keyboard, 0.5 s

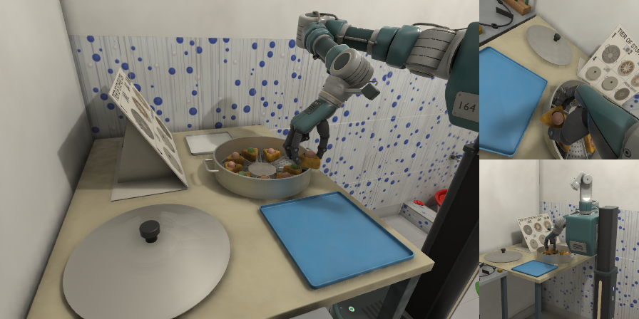R 179 281 592, 11 99 2, -97 11 -21, 44, tips 15 17 124, 24 76 125, 6 76 125, -10 41 60, -22 40 55. Base. Camera 1194, 1 45 89, 100 -3 0

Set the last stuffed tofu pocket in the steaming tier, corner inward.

> a15 f23 w110 k1 q11 x15
